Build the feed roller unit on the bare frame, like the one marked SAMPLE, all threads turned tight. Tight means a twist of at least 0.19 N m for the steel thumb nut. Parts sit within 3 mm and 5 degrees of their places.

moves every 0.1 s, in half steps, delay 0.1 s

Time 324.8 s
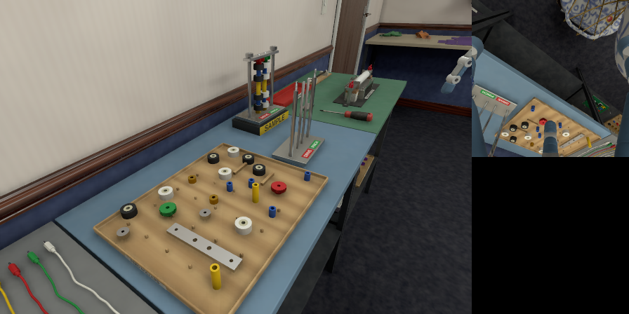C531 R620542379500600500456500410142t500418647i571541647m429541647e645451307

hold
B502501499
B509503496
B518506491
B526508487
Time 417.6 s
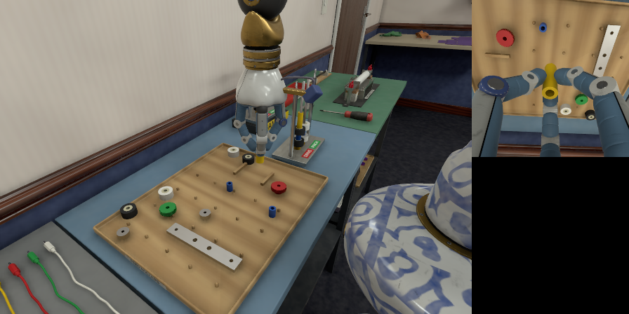C531 R505560362500600500412500453010t500487646i511507646m489506646e564453326

R544452587
R544452590502498499500
R544454590
R545458591
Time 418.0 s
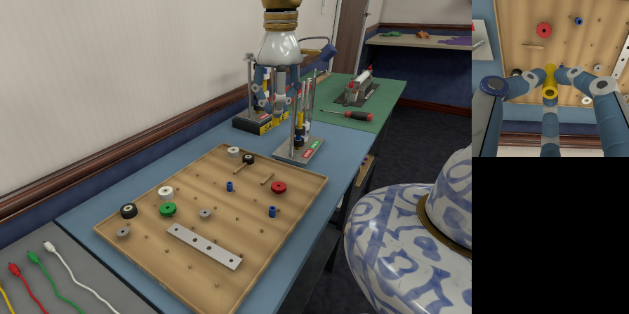C531 R514550379499600500412499452010t500486646i512506646m489506646e568452328

R546460593500498500500
R546462593e476510525
R547466594
R547472594502498499500
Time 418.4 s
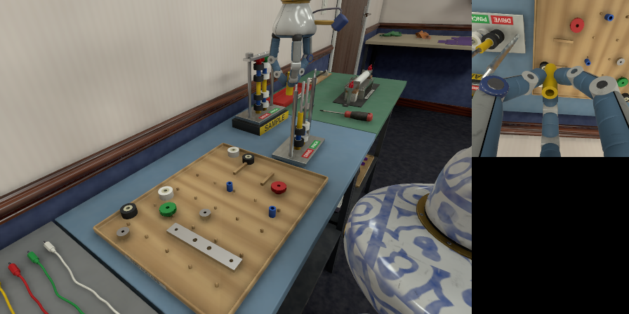C531 R525541399499600499413499451010t500486646i512506646m489506646e565454334

R549478598
R548482596
R548492596t500509495m509493495
R547504594503498500500
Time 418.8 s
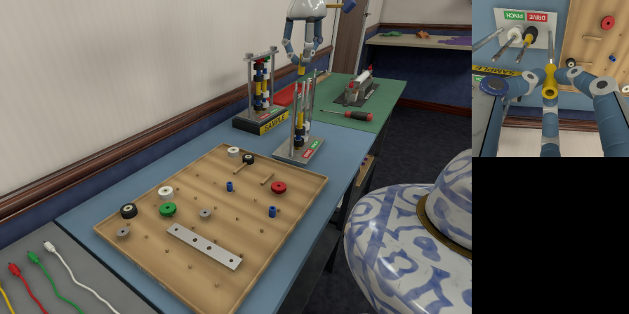C531 R537535422500600499413499450010t500486646i512506646m489506646e559458345

R538514576
R527518550
R512510523
R503504508
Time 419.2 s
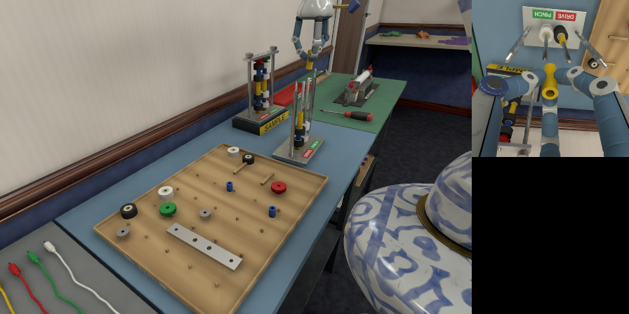C531 R545536437500600500414500449010t500487646i512506646m489506646e557465358

hold
hold
R497514500
R496530498
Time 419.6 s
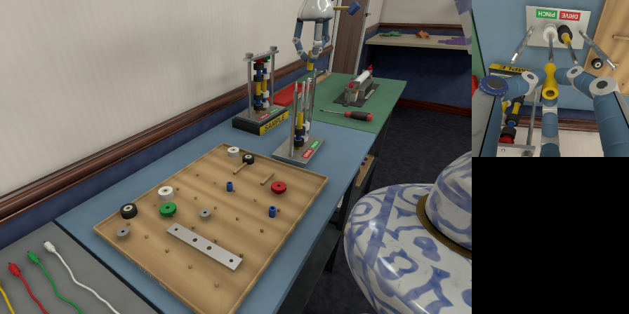C531 R546537439500600500414500449010t500487646i512506646m489506646e557465358

R499532498
R500526497
R500526500
R500532500
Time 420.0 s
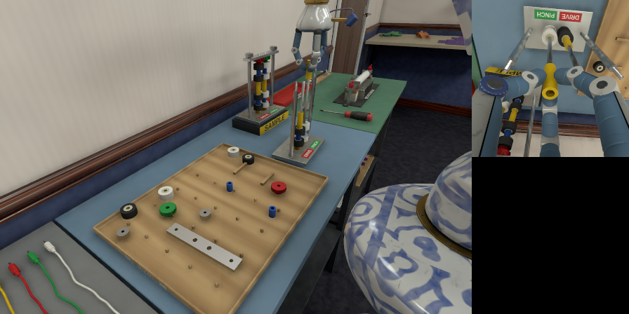C531 R546544439500600500414500449010t500487646i512506646m489506646e556466359

R500552500
R500572500e482516513
R500582500
R499582498500500500500
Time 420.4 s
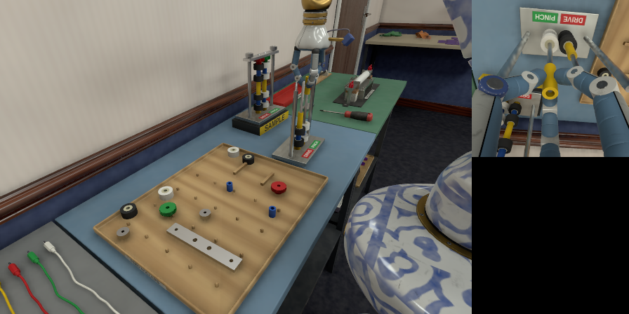C531 R546557439500600500414500449010t500486646i512506646m489506646e554468361

R499566498
R498546501
R500524500
hold
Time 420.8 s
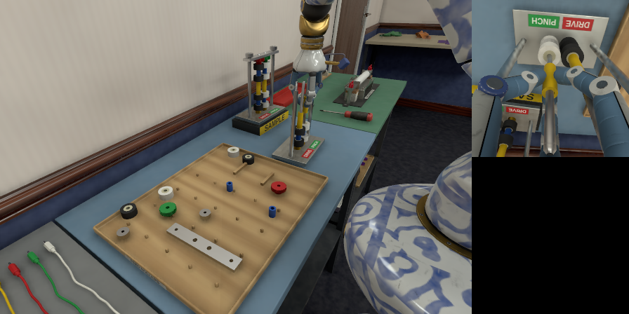C531 R546570439500600500414500449010t500486646i512506646m489506646e552472365

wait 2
Rt500505498i495496497m505497497
R500496500t500500499i499500500m501500500
Rt500499500i501500500m499500500
R500492500t500499500i501501500m499501500
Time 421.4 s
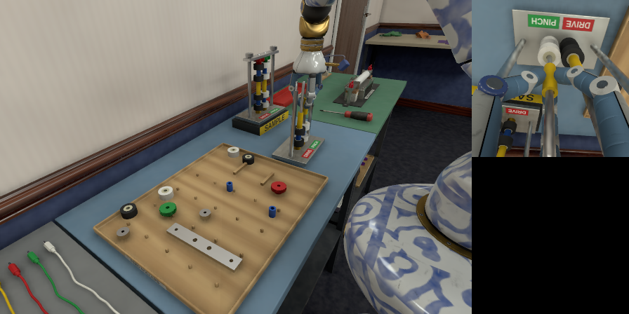C531 R546570439500600500414500449012t500485646i512506647m488506647e552472365

R500472500t500498500i502501500m498501500
R500448500t500497500i502501500m498501500
R500422500t500491500i507505500m492505500
R496406498t500487500i511507500m488508500
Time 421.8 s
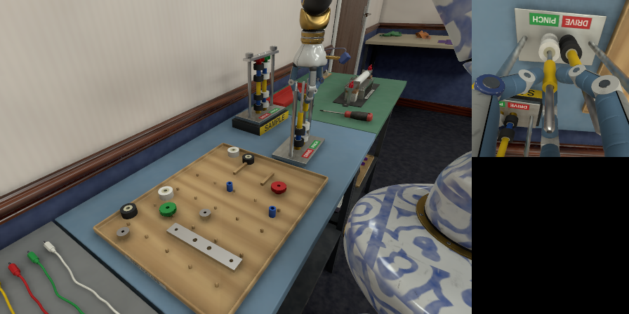C531 R546564439500600501414500449016t500483646i514507647m486507647e553470363

R480410490499506498500t500489500i511507500m488508500
R460430480499514498500t500493500i508505500m492505500e490488473
R441464471500524500500e477494472
R430494465498532501500
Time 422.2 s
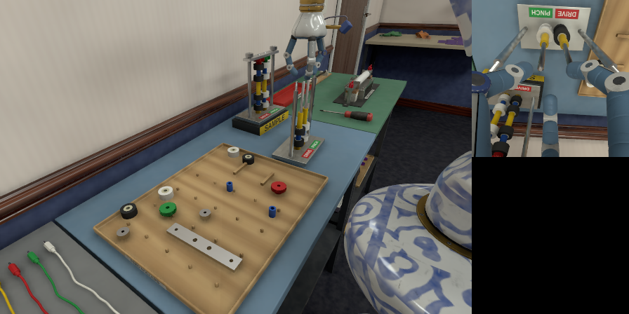C531 R542546437500600501412500453044t500470646i526514647m474515647e554466358

R426514463498536501500
R427528464500538500500
R432538465500538500500
R436546467500538500500
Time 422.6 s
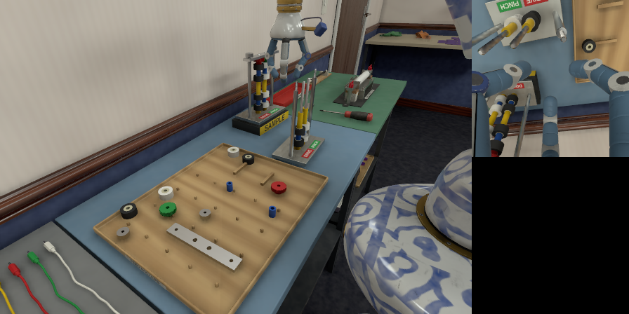C531 R526548429500600501402500478047t500468646i527516647m473516647e548466353

R441552471500538500500
R445558473498536501500
R449564475498536501500
R453568477500538500500
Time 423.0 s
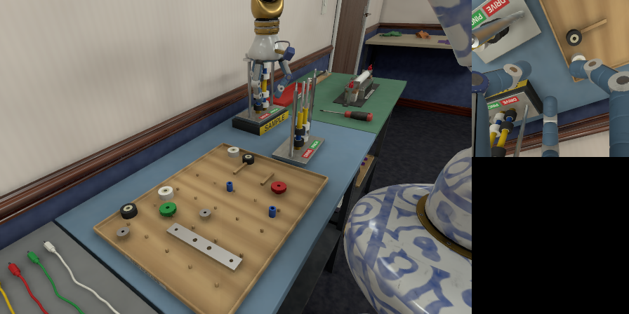C531 R513559423500600500400500506047t500468646i527516647m473516647e540470351

R460574480500538500500e456532495
R467576482500536500500e456536498
R475578486500536500500e461536501
R481576491501534502500e466536505
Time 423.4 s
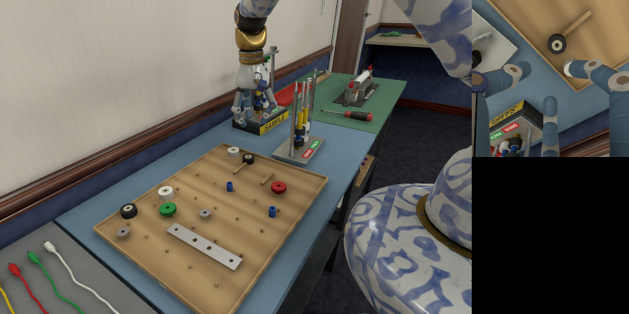C531 R503575419501600500406501534047t500468646i527516647m473516647e530478350

R488566494501522502500
R495552496501510502500
R499528498
hold
